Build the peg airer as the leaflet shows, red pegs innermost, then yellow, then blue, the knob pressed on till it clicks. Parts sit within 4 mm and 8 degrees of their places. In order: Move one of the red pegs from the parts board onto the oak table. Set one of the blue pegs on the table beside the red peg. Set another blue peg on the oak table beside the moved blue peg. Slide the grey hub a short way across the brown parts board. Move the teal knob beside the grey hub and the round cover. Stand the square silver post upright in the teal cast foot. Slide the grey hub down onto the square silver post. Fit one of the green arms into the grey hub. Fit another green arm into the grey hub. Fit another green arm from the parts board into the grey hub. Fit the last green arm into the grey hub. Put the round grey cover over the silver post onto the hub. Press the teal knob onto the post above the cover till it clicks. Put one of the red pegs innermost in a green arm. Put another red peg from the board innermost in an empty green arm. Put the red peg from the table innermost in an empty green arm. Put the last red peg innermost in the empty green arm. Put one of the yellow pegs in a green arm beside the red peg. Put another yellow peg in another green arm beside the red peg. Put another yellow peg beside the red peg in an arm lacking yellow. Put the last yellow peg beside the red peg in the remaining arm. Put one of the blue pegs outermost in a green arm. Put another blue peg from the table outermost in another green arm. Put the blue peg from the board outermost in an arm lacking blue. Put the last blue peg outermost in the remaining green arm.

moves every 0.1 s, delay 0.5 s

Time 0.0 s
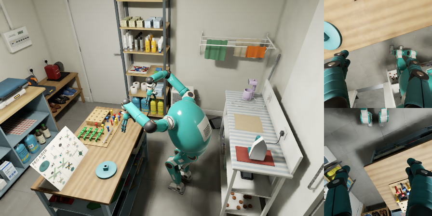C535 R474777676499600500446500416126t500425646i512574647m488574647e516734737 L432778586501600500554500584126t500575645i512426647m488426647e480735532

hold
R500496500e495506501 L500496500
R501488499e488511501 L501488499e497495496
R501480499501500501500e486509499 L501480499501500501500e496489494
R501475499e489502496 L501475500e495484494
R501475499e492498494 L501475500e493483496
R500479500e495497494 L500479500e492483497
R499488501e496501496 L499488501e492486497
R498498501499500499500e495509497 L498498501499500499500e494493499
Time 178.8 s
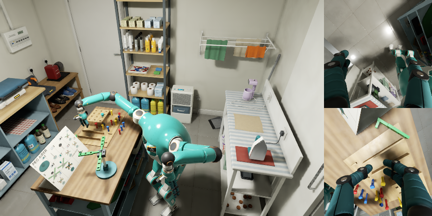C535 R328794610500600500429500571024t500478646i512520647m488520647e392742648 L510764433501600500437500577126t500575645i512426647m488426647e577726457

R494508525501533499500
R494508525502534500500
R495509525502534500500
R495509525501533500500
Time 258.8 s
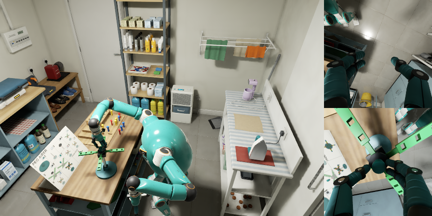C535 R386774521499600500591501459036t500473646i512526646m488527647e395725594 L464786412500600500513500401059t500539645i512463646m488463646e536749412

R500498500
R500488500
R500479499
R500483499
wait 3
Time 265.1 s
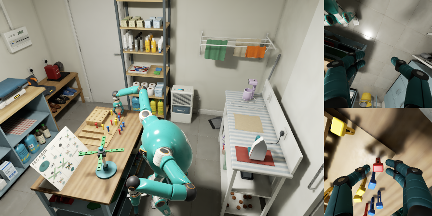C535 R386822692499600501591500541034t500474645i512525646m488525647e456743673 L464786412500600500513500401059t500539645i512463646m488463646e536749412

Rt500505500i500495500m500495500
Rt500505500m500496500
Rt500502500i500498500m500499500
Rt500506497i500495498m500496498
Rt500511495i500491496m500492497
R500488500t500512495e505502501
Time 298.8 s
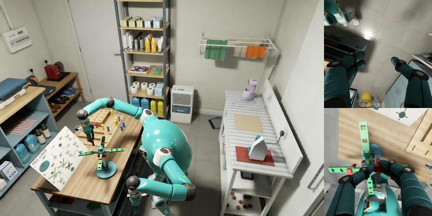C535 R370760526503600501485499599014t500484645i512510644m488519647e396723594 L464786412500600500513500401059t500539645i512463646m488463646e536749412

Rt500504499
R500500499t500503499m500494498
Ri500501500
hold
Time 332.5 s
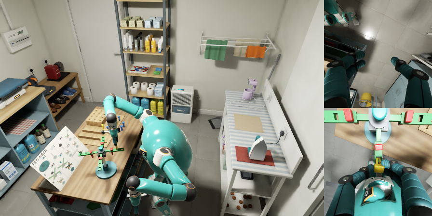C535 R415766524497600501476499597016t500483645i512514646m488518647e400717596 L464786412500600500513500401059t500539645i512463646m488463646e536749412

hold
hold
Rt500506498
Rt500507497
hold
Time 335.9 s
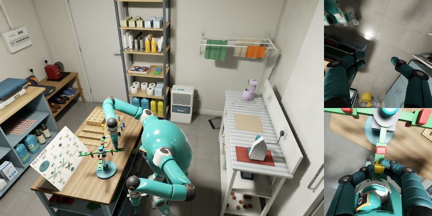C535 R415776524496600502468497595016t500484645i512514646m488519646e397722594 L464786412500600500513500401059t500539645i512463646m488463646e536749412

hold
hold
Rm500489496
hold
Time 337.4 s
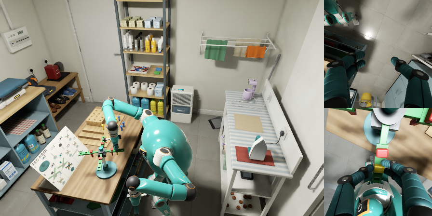C535 R415781523496600502470497595019t500481645i512515645m488521646e396724593 L464786412500600500513500401059t500539645i512463646m488463646e536749412

Ri500498500
Ri500496500
hold
R499498500
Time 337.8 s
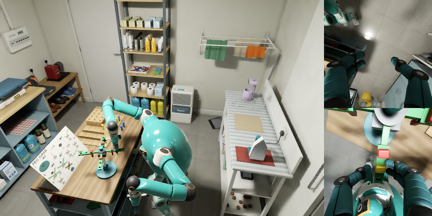C535 R415781523496600502470497595034t500475645i512525646m488526647e396724593 L464786412500600500513500401059t500539645i512463646m488463646e536749412

R499482501
R499463502
R493467514499499499500
R484485530500498499500
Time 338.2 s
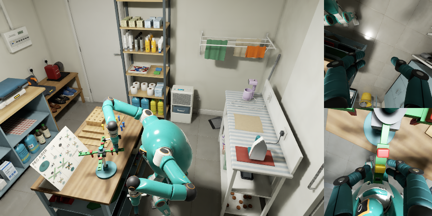C535 R415781523496600502470497595035t500474645i512527646m488525647e396724593 L464786412500600500513500401059t500539645i512463646m488463646e536749412

R477504541500498499500e499509544
R476512544500497500500e501512548
R477516544500497500500e503515548
R478516543500497500500
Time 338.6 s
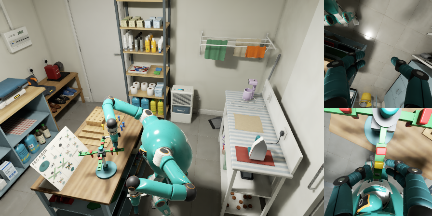C535 R414773524496600502470497595034t500474645i512525647m488525647e397721594 L464786412500600500513500401059t500539645i512463646m488463646e536749412

R478517543500497499500
R477517544501497499500
R477516543501497500500
R477516543500497500500
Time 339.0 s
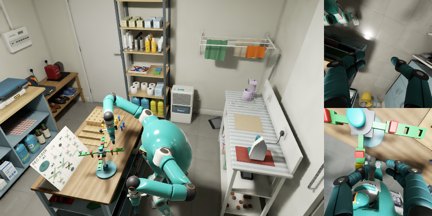C535 R406772539497600501467498594034t500474645i512525647m488525647e398724612 L464786413500600500513500401059t500539645i512463646m488463646e536749412

R478516542500497500500e521511537
R478516543500497500500e523508533
R477517543500497500500
R476517544500497499500
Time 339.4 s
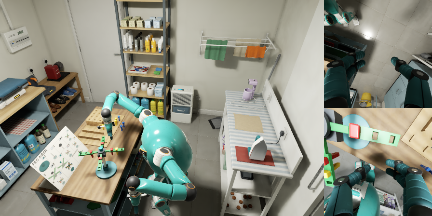C535 R397779558498600501462498593034t500474645i512525647m488525647e402731631 L464786412500600500513500401059t500539645i512463646m488463646e536749412

R477516543500497500500
R477517543500497500500
R478517543500497500500
R477517544500497500500
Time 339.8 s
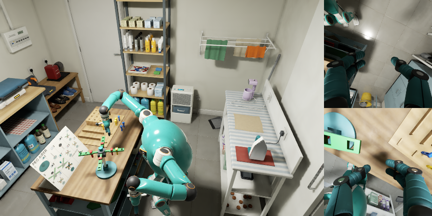C535 R387786577498600501458499591034t500474645i512525647m488525647e411736647 L464786412500600500513500401059t500539645i512463646m488463646e536748412

R477516543500497500500
R477516543501497500500
R477516543500497500500
R477517543500497500500
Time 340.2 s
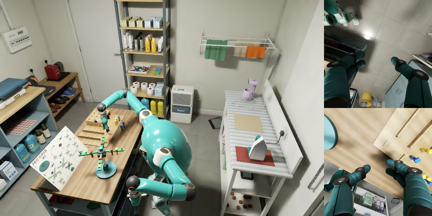C535 R377793595499600500454499589034t500474645i512525647m488525647e420740657 L464786413500600500513500401059t500539645i512463646m488463646e536748412

R478517543500497500500
R477516543500497500500
R478515541
R480515538501498500500
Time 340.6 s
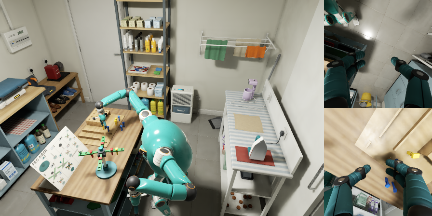C535 R368801614500600500450500587034t500474645i512525647m488525647e426742662 L464786412500600500513500401059t500539645i512463646m488463646e536748412

R487510525501498501500
R495504510
hold
R500499499500500500500
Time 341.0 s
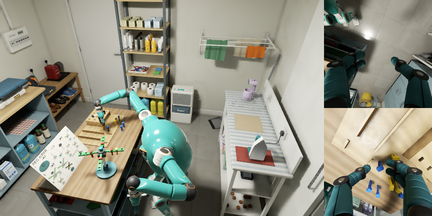C535 R358808633500600499446501584034t500474645i512525647m488525647e426744663 L464786412500600500513500401059t500539645i512463646m488463646e536748412

hold
hold
hold
R500513499
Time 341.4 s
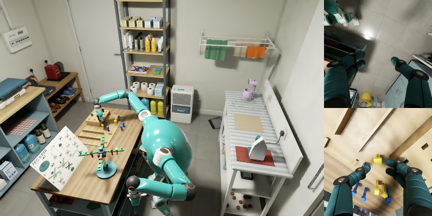C535 R352812644500600500444500583034t500474645i512525647m488525647e425746662 L464786413500600500513500401059t500539645i512463646m488463646e536748412

R500524498500500501500
R500525499
R500517500
R500509500
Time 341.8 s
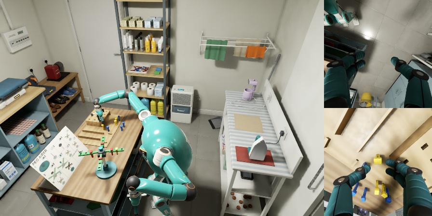C535 R352812644500600500444500583034t500474645i512525647m488525647e424746662 L464786412500600500513500401059t500539645i512463646m488463646e536748412

hold
hold
hold
hold
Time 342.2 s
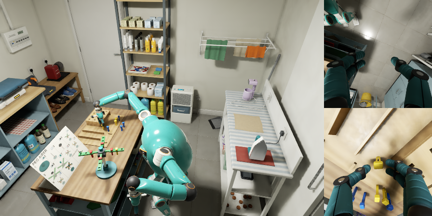C535 R352819644499600500444500583034t500474645i512525647m488525647e424747662 L464786412500600500513500401059t500539645i512463646m488463646e536748412

Rt500504500i500495500m500495500
hold
Rt500504500i500495500m500495500
Rt500504500i500495500m500495500
Rt500504500i500495500m500495500
Rt500504500
Rt500502499i500499499m500498499
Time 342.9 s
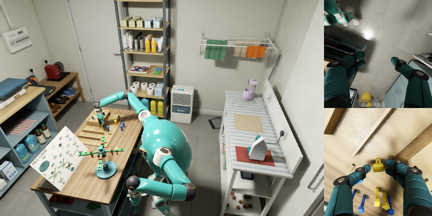C535 R352822644499600500444500583032t500475645i512524647m488525647e423748662 L464786412500600500513500401059t500539645i512463646m488463646e536748412

Rt500506497i500496498m500495498
Rt500511496i500492497m500492497
Rt500512496m500491497
R500488500i500492498m500490497
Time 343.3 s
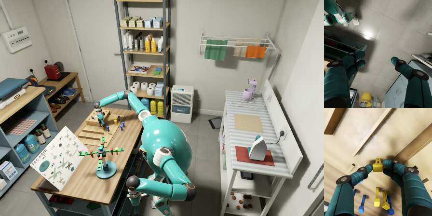C535 R352822644499600500444500583022t500480645i512518647m488519647e424748662 L464786412500600500513500401059t500539645i512463646m488463646e536748412

R500467500t500510497m500488496
R500452497m500486496
R500449493i500498500
R500455483501502499500i500499500
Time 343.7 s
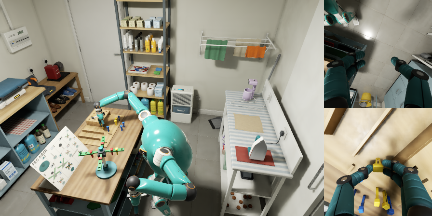C535 R352822644499600500444500583019t500482644i512517646m488518646e424748662 L464786412500600500513500401059t500539645i512463646m488463646e536748412

R501464469501503499500t500508497i500500501m500490496
R502474457500504499500t500507497i500501500
R503481451500505499500t500506498m500491497
R503485450500505499500t500505498i500502500m500491497e483496485
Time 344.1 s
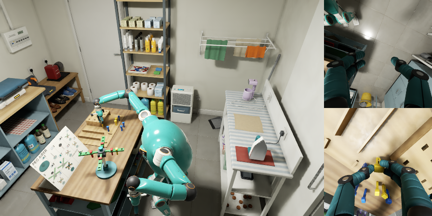C535 R352809643499600500444500583014t500484644i512511645m488519647e425745662 L464786413500600500513500401059t500539645i512463646m488463646e536748412

R503485449500505500500m500490497
R503486449500505500500m500489496
R503487449500505499500t500506498i500500501m500488496
R502486449500505499500i500499500
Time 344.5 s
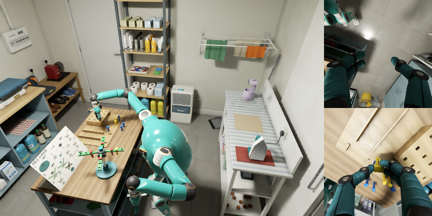C535 R353793631499600500448499585014t500484644i512512646m488519647e422744659 L464786412500600500513500401059t500539645i512463646m488463646e536748412

R502486450500505499500t500507498m500488496
R503486450499505500500
R503486449499505500500t500506498i500501501m500490497e481492467
R503486449500505500500m500491497
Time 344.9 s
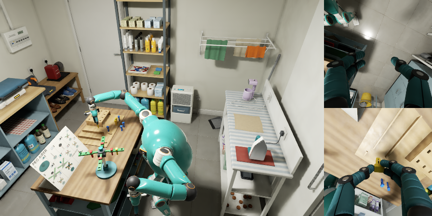C535 R354787610500600501454499589015t500484644i512513645m488519647e413742652 L464786412500600500513500401059t500539645i512463646m488463646e536748412

R503486449500505499500t500505498i500502501
R503486450500505500500
R503486450500505500500t500504498m500492497
R503485449500505500500e492483457
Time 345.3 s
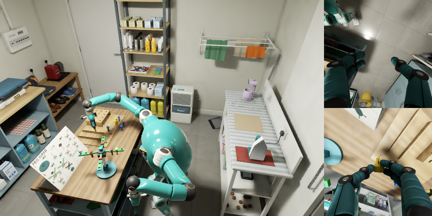C535 R355781588501600500461500592015t500484645i512512645m488518647e404741640 L464786412500600500513500401059t500539645i512463646m488463646e536748412

R503486449500506500500t500504499e496481455 Le501496501
R503485449500506500500t500505499m500490497e498486454
R503489449500505499500t500506498i500500499m500489496e498493450
R503484449499505500500
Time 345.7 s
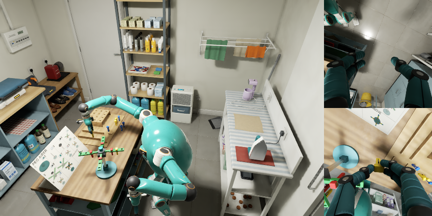C535 R356775566502600500468500595015t500483645i512513646m488519647e396738624 L464786412500600500513500401059t500539645i512463646m488463646e536749412

R503486450500505500500t500507498m500490497
R503492455500504501500i500500501m500489497
R503504462500504500500t500508497
R501509476i500499500m500488496
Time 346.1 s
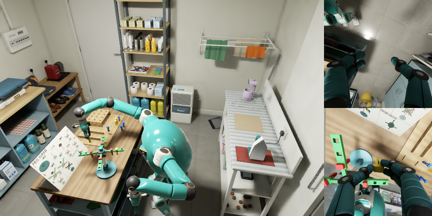C535 R357769544503600501477500597016t500483645i512513646m488518647e393732605 L464787412500600500513500401059t500539645i512463646m488463646e536748412

R500506490t500506498m500490497
Rt500505498i500501500m500491497
Rm500492497
Rt500504499
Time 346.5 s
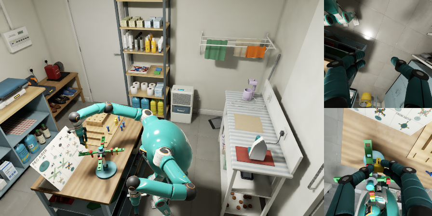C535 R358763523503600500483500599015t500483645i512513646m488518647e395729582 L464786412500600500513500401059t500539645i512463646m488463646e536748412

hold
Rm500491497
Rt500505498m500491497
hold
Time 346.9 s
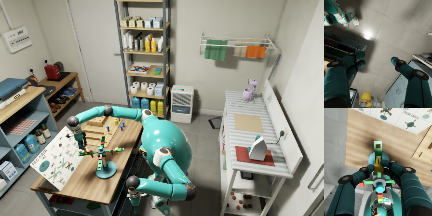C535 R358766516504600500486500599015t500483645i512513646m488518647e395730575 L464786412500600500513500401059t500539645i512463646m488463646e536748412

hold
R499500499500495500500
R498500499500490500500
R497500499501488500500m500490496
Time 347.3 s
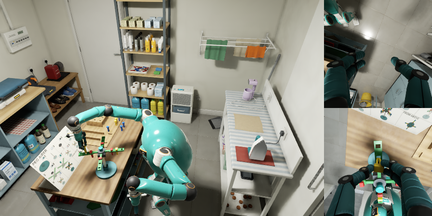C535 R358766516503600500485501599016t500483645i512514646m488518647e395730576 L464786412500600500513500401059t500539645i512463646m488463646e536748412

R497500500501489499500t500506498
Rm500490497
R500501500500498500500
hold
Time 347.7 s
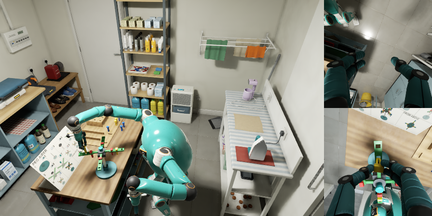C535 R358766516503600500483501598016t500483645i512514646m488518647e395730575 L464786412500600500513500401059t500539645i512463646m488463646e536748412

R500500500
hold
hold
hold
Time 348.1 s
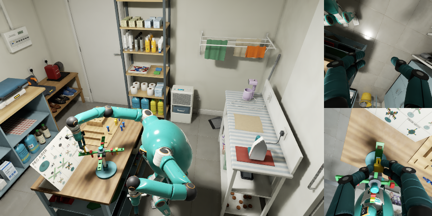C535 R357766516504600501469500595016t500483645i512514646m488518646e396731573 L464786412500600500513500401059t500539645i512463646m488463646e536748412

R501500500500499500500
R501501499
R501503500
R501505500
R500506500
R500506500
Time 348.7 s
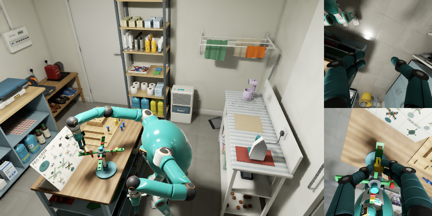C535 R357766516504600501469500595016t500483645i512514646m488518647e396731573 L464786412500600500513500401059t500539645i512463646m488463646e536748412

R500504500
R500502500
Rm500491497
hold
